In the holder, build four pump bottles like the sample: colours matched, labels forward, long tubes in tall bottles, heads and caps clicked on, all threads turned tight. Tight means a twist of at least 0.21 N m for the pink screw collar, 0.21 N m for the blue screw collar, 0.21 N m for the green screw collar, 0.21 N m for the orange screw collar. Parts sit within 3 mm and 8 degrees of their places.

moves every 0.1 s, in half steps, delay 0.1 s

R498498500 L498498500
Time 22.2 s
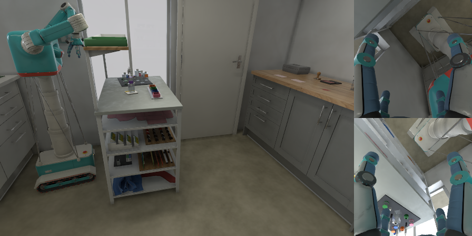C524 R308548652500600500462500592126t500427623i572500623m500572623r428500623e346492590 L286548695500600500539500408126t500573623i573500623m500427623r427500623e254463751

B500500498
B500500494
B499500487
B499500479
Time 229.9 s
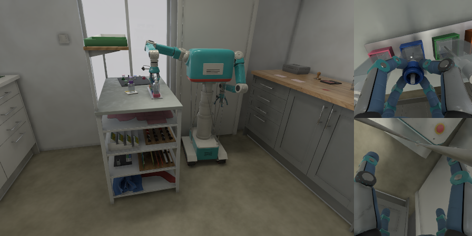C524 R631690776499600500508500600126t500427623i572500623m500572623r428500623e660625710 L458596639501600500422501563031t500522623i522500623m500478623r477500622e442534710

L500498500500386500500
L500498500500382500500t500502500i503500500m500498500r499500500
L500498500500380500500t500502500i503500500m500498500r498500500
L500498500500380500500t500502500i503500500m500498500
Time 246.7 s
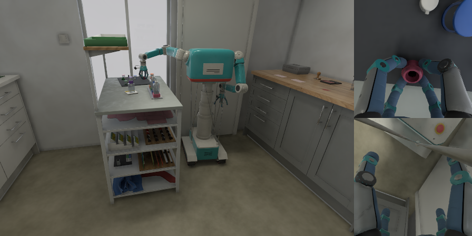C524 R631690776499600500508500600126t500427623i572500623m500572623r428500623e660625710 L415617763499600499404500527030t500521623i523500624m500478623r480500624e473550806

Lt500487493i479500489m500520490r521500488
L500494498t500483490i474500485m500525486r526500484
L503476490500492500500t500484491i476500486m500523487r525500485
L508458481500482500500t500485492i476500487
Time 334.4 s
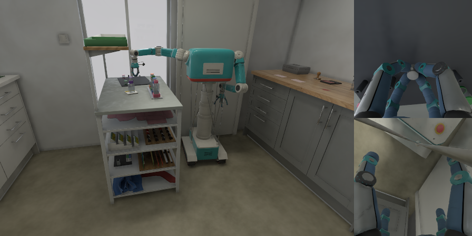C524 R631690776499600500508500600126t500427623i572500623m500572623r428500623e660625710 L398605744500600500586500449013t500513622i513500623m500487623r487500623e454552791

L541442408500504500500
L541444406
L543446404500502500500
L543450404500504500500
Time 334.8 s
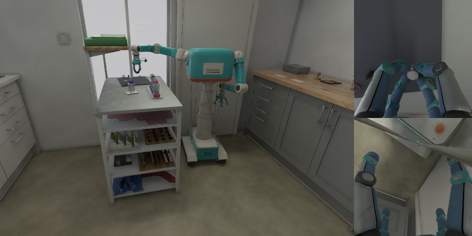C524 R631690776499600500508500600126t500427623i572500623m500572623r428500623e660625710 L407593724500600500585500447013t500513622i513500623m500487623r487500623e449545785

L546454402500504500500e469482443
L546458400500504500500e468482433
L548466400e469482425
L548472398500504500500
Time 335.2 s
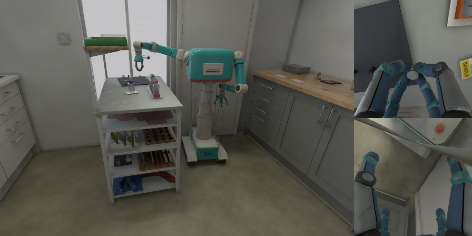C524 R631690776499600500508500600126t500427623i572500623m500572623r428500623e660625710 L417584702499600500583501444013t500513622i513500623m500487623r487500623e443540772

L550478398
L550482398498504500500
L552486397
L552490397500502500500
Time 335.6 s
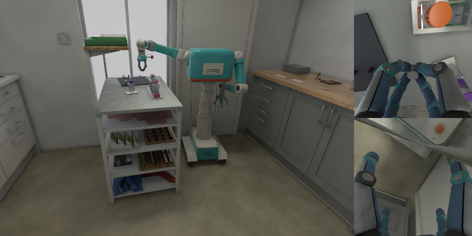C524 R631690776499600500508500600126t500427623i572500623m500572623r428500623e660625710 L428580680500600500582500442013t500513622i513500623m500487623r487500623e438536754

L552492397500504498500
L552494397
L552494397498502500500
L552494397
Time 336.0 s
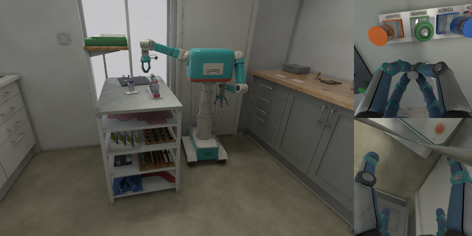C524 R631690776499600500508500600126t500427623i572500623m500572623r428500623e660625710 L440578658501600501581500441013t500513622i513500623m500487623r487500623e437532732

L552494399500502500500
L554496399500502500500
L554498401498502500500
L551500405498502502500
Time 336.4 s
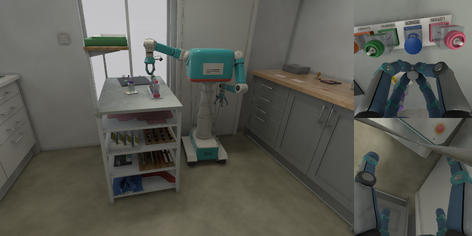C524 R631690776499600500508500600126t500427623i572500623m500572623r428500623e660625710 L452578635501600501580500440013t500513622i513500623m500487623r487500623e443530710

L542502422
L531502445500502500500
L517500471
hold
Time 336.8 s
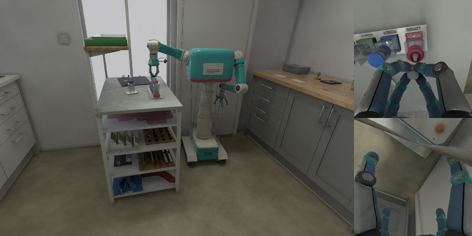C524 R631690776499600500508500600126t500427623i572500623m500572623r428500623e660625710 L460579620501600501579500438013t500513622i513500623m500487623r487500623e453531693

hold
hold
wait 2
L500496502
hold
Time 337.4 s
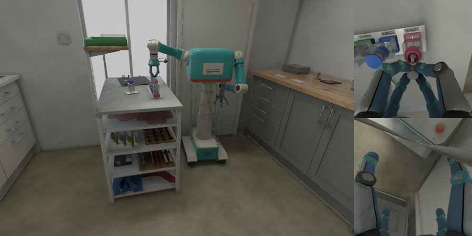C524 R631690776499600500508500600126t500427623i572500623m500572623r428500623e660625710 L460579620501600500579500438013t500513622i513500623m500487623r487500623e454531692

L500498502
hold
hold
L508500501498496500500
L516502502498494498500
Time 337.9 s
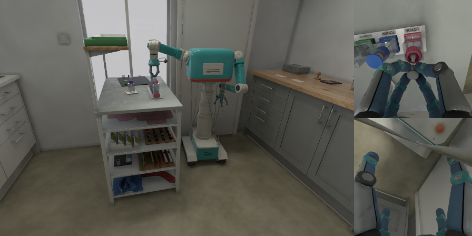C524 R631690776499600500508500600126t500427623i572500623m500572623r428500623e660625710 L460579620501600500579500439013t500513622i513500623m500487623r487500623e454531692

L514504501500494498500
L508506501
L502508500
L500508500
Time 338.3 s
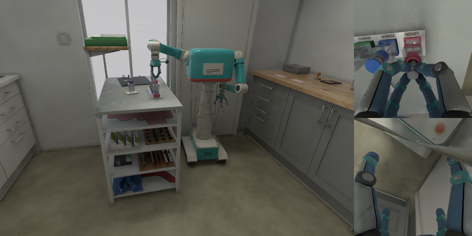C524 R631690776499600500508500600126t500427623i572500623m500572623r428500623e660625710 L463580620502600500581499441013t500513622i513500623m500487623r487500623e453531692

L500506500
hold
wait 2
Lt500485491i478501486m500523485r523501486
Lt500475482i466501472m500534471r534501471
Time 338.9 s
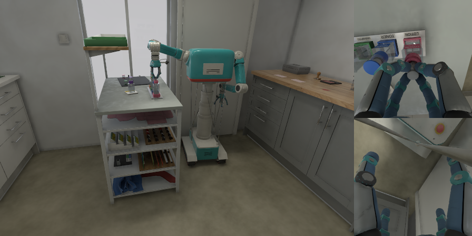C524 R631690776499600500508500600126t500427623i572500623m500572623r428500623e660625710 L463581620502600500581499441013t500513622i513500623m500487623r487500623e453531692

L500510500t500472478i462501465m500538464r538501464
L500516500i462501465r538501464
L498522500i463501466r538501465
L498526500i463501466r538501465
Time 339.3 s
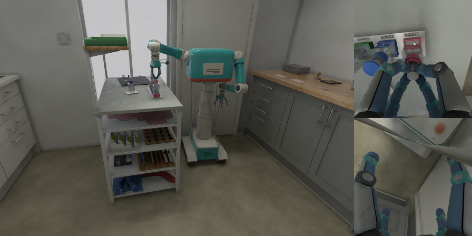C524 R631690776499600500508500600126t500427623i572500623m500572623r428500623e660625710 L463582620502600499581498441011t500512622i512500622m500488622r488500622e453531692

L498522500i463501466r538501465
L498518500
hold
L498516500t500479485i469500476m500531476r531500476
L498508500t500492496i488500494m500512494r512500494
L498500500t500501500i501500500m500499500r499500500
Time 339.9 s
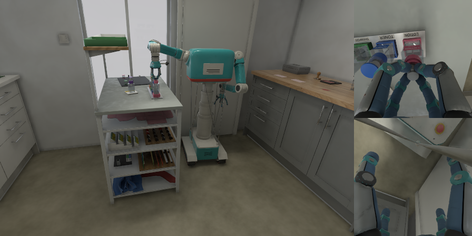C524 R631691776499600500508500600126t500427623i572500623m500572623r428500623e660625710 L463583620502600499581498441011t500512622i512500622m500488622r488500622e453532692

L498498500t500502500i502500500m500498500r498500500
Lt500503500i503500500m500498500r497500500
Lt500503500i503500500m500497500r497500500
Lt500509500i508500500m500492500r491500500
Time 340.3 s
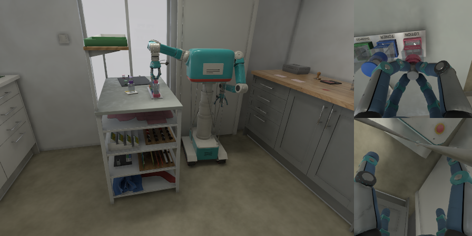C524 R631690776499600500508500600126t500427623i572500623m500572623r428500623e660625710 L463583620502600500581499441017t500515622i515500622m500485622r485500622e453532692

Lt500507501
Lt500505501i506500501m500494501r494500501
L502494500
L500472504
